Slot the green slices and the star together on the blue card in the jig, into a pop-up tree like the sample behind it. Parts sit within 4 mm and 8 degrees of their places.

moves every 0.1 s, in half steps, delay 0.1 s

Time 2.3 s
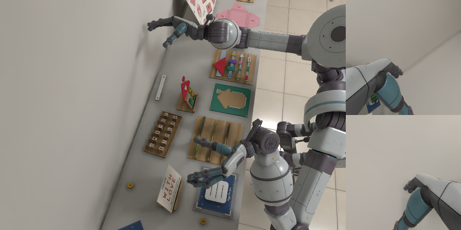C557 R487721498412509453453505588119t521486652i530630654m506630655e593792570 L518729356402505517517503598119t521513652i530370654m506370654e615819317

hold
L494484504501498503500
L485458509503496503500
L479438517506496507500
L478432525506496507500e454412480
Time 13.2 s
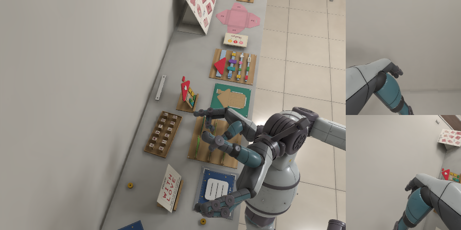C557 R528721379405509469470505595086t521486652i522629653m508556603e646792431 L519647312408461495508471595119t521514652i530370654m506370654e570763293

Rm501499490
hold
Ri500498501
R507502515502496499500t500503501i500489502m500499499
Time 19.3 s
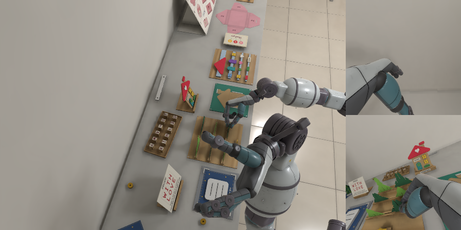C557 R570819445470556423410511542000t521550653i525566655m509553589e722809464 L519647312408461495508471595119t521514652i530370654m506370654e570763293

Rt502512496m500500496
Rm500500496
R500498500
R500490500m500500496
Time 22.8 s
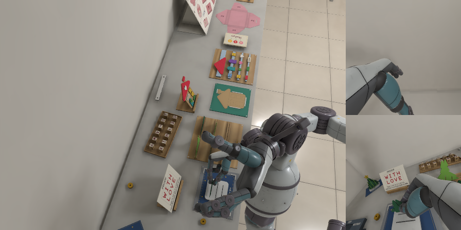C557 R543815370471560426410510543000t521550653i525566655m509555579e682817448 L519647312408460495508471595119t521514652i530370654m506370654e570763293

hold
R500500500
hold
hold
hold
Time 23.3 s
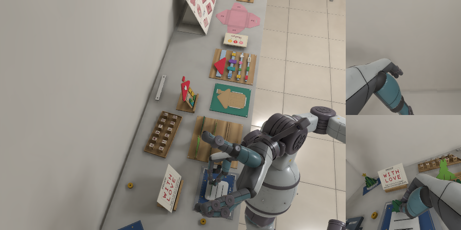C557 R543816370470561427411509544000t521550653i525566655m509555579e682817448 L519647312408461495508471595119t521514652i530370654m506370654e570763293

hold
hold
hold
R500500500500498500500
R502500499
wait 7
R500500500499500503500
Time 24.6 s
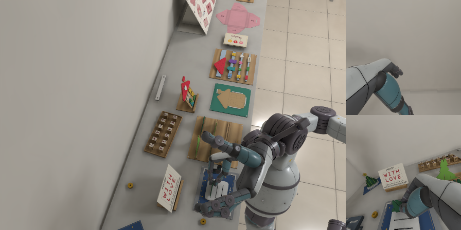C557 R544816369471561427410509543000t521550653i525566655m509555579e682817448 L519647312408461495508471595119t521514652i530370654m506370654e570763293

hold
R500504500
R498506501
R500508500498502501500
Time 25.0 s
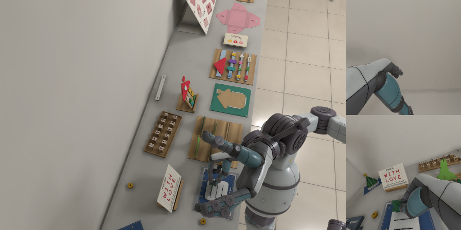C557 R543816370470561426410508543000t521550653i525566655m509555579e682818448 L519647312408460495508471595119t521514652i530370654m506370654e570763293

R501510502496502500500
R501512502496500500500
R500510504496500500500
R501506502
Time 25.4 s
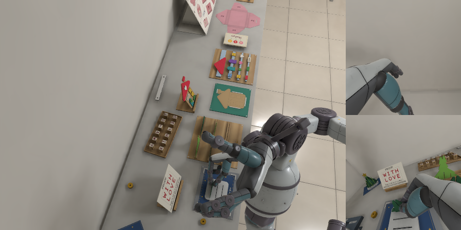C557 R544818370470559425410509543000t521550653i525566655m509555579e683819447 L519647312408461495508471595119t521514652i530370654m506370654e570763293

R500502500498500501500
hold
R500500500
hold
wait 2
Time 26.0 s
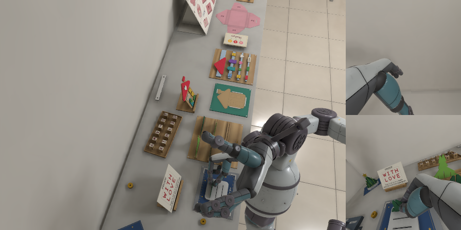C557 R544819370469558424410509543000t521550653i525566655m509555579e684820447 L519647312408461495508471595119t521514652i530370654m506370654e570763293

hold
R500502500t502508498i502491497m500501500
Rt500502499i500498499m500501500
R500504500t500499500i500501500m500499500
Rm500499500
Rt500499500
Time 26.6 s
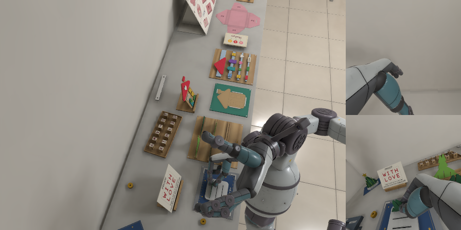C557 R544819370469558424410509543000t521548653i525568655m509555579e684820447 L519647312408461495508471595119t521514652i530370654m506370654e570763293

Rt500499500i500501500
Rt500496500i499504500
Rt501493500i499508500m500500505
Rt500494500i499506500
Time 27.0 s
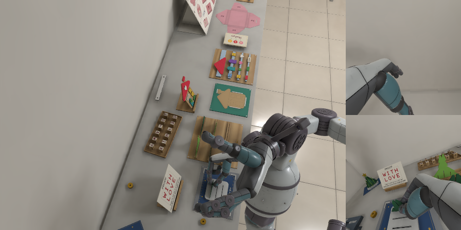C557 R544819370469558424410509543000t521546653i524570655m509555579e684820447 L519647312408461495508471595119t521514652i530370654m506370654e570763293

Rt500497500m500497506
R502496506m500500507
R505486518
R508472535m500502505e514476522
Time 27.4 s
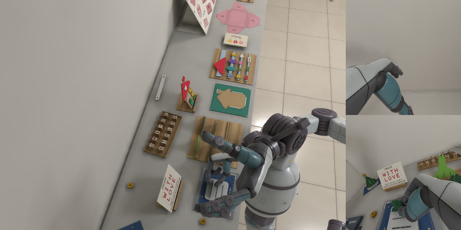C557 R544819371469558425410509543003t521541653i524575655m509553588e684820447 L518647312408461495508471595119t521514652i530370654m506370654e570763293

R511460547m500500503e515466528
R512452564m500500503
R513450580
R511454592502500499500
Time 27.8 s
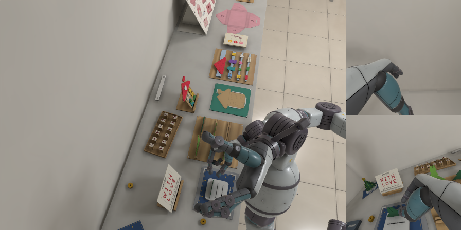C557 R546811381469558425410509543003t521541653i524575655m509554592e688814452 L519647312408460495508471595119t521514652i530370654m506370654e570764293

R509464601
R507474604501498497500
R507486607501498497500e527470523
R504496604e525474520
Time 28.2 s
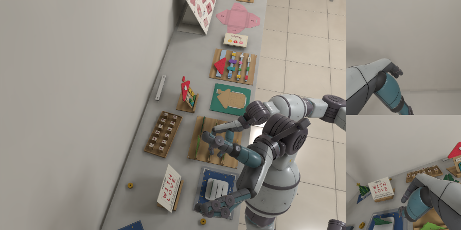C557 R548804404471559425410510543004t521541653i524575655m509554593e695806459 L519647312408460495508471595119t521514652i530370654m506370654e570763293

R503506602502500499500
R503516591
R504524578
R504530562502500499500
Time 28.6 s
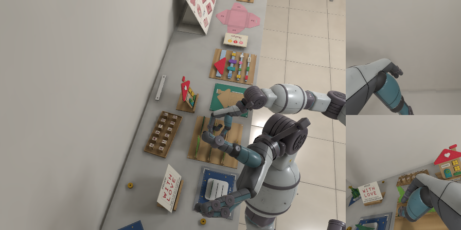C557 R549806423471560425410510542004t521541653i524575655m509554593e699805461 L519647312408461495508471595119t521514652i530370654m506370654e570763293

R503530546
R501524528
R500514512
hold
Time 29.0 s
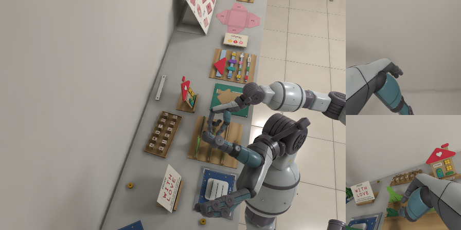C557 R549811430471560425410510542004t521541653i524575655m509554593e700806461 L519647312408461495508471595119t521514652i530370654m506370654e570763293

hold
hold
hold
hold
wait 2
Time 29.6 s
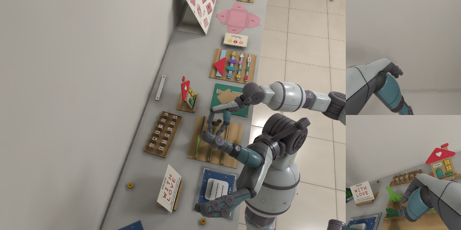C557 R549811430471560425410510543004t521541653i524575655m509554593e700806461 L519647312408461495508471595119t521514652i530370654m506370654e570763293

R496514483
R493526467
R491534456
R489530460
R491528468e497510495
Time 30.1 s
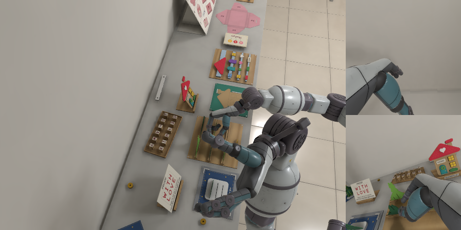C557 R548816423471560425410510543004t521541653i524575655m509554593e699809459 L518647312408461495508471595119t521514652i530370654m506370654e570763293

R494522475
R499510487
R498502494501500502500
hold
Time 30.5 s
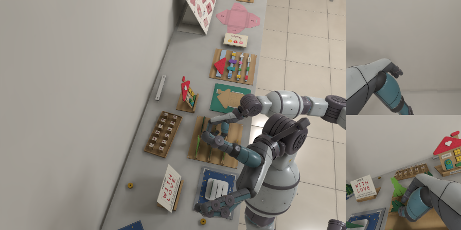C557 R547819419471560425410510543004t521541653i524575655m509554593e698810459 L519647312408461495508471595119t521514652i530370654m506370654e570763293

R500500500
hold
Rt500502500i500497500
Rt500504500i501495500
Ri501495500
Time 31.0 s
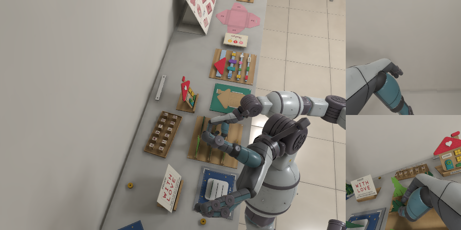C557 R547819419471560426410509543000t521543653i524573655m509554593e699810459 L519647312408461495508471595119t521514652i530370654m506370654e570763293

Rt500503500i501495500
Rt500503500i500495500
Rt500503500i500495500
Rt500503501
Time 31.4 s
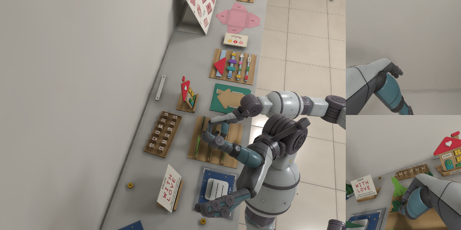C557 R547819419471560426410509543000t522546653i525567656m509554593e699810459 L519647312408461495508471595119t521514652i530370654m506370654e570763293

Rt500499500i500498499
Rt500504498i501494498m500500499
Rt501510496i502489496m500499496
Rt501514495i502486495
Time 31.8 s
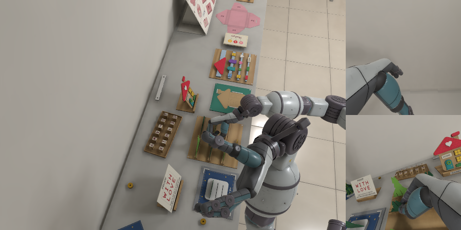C557 R547819419471560426410509543000t521547653i525565655m509554592e699810459 L519647312408461495508471595119t521514652i530370654m506370654e570763293

Rm500500496
Rm500500496
Rm500500496
Rm500500496
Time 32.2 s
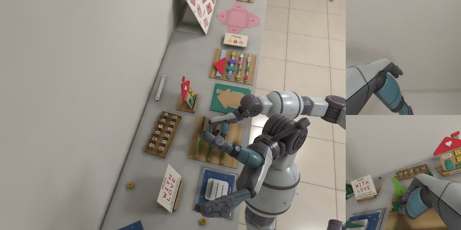C557 R547819419471560426410509543000t521548652i525564655m509554587e699810459 L519647312408461495508471595119t521514652i530370654m506370654e570763293

Rt502513496m500500496
hold
R500498500m500500496
R500490500
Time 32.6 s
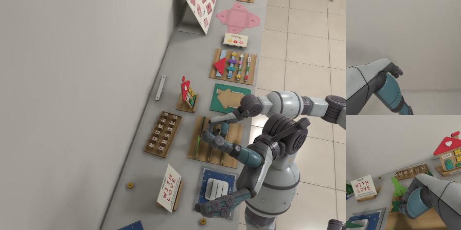C557 R547819419471560426410509543000t521548653i525564655m509554582e699810459 L519647312408461495508471595119t521514652i530370654m506370654e570763293

R500480500
R501464494m500502499
R502454485
R507452455
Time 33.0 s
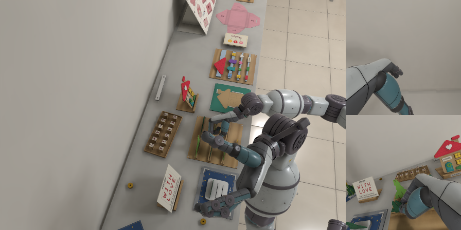C557 R547813418471560426410509543000t521548653i525564655m509555579e698808459 L519647312408460495508471595119t521514652i530370654m506370654e570763293

R513458423
R515470398e489496498
R516480388e487502494
R517492385499500498500e483510487
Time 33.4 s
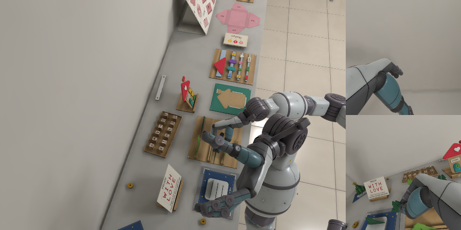C557 R550806399471561426410509543000t521548653i525564655m509556579e696807459 L519647312408460495508471595119t521514652i530370654m506370654e570763293

R518500387e479518482
R517506392e478522481
R517512397e477526479
R513516413e479526478
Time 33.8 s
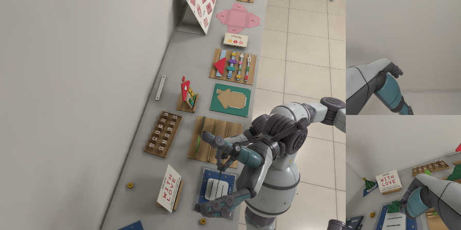C557 R553807377471561426410510543000t521548653i525564655m509556579e691811455 L519647312408461495508471595119t521514652i530370654m506370654e570763293

R511520431e484526479
R508528457e493522485
R505532478e502520492
R501522494e505510497
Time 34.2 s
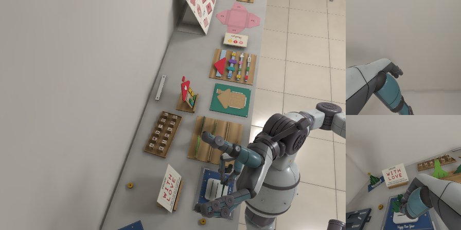C557 R555812367471561426410510543000t521548653i525564655m509556579e689815452 L519647312408461495508470595119t521514652i530370654m506370654e570763293

hold
hold
hold
hold
hold
